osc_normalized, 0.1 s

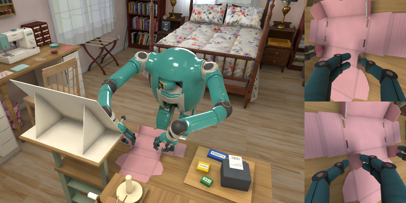R 585 -76 58, -28 41 -87, 4 91 41, 27, tips 0 -23 146, 12 18 146, -12 24 147. L 570 104 63, -22 -42 -88, -18 90 -39, 21, tips 0 20 145, 12 -18 146, -12 -18 147. Base. Camera 1393 394 884, -79 -33 -52, -39 92 1

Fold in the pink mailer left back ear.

[0.002, -0.001, -0.023, -0.082, 0.050, 0.024, 0.68, 0.000, 0.000, 0.000, 0.000, 0.000, 0.000, 0.000, -0.011, -0.001, 0.002, 0.003, -0.020, 0.070, 0.061, -0.023, 0.68, 0.000, 0.000, 0.000, 0.000, 0.000, 0.000, 0.000, 0.000, 0.000, 0.000, 0.000, 0.000]
